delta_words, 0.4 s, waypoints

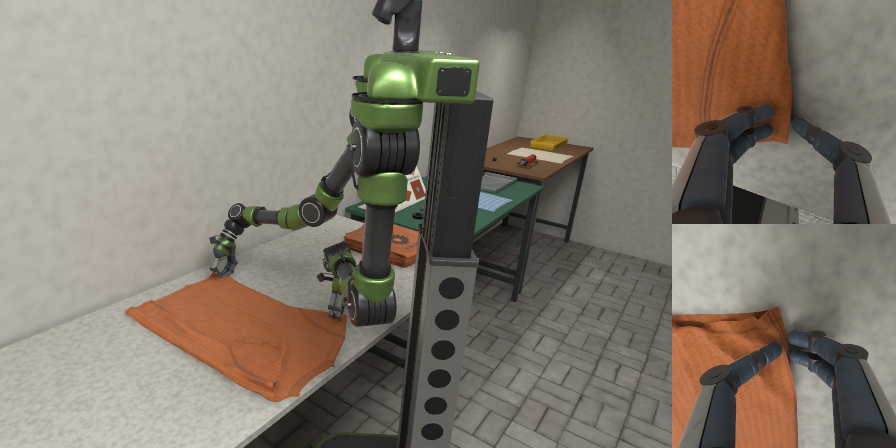R -396 854 1640, -12 99 3, 59 5 81, 7, tips 0 -11 140, 12 13 143, -12 13 143. L 39 853 1387, -6 99 -8, 36 10 93, 20, tips 0 17 143, 12 -20 145, -12 -19 145. Base. Camera 1670, 1 36 93, 100 -3 0

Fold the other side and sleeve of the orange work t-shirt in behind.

R left 1 down 2 tipaway 0 open 19t500489505i500508503m500509504 L down 2 near 1 tipaway 0 close 13t500494500i500506500m500506500
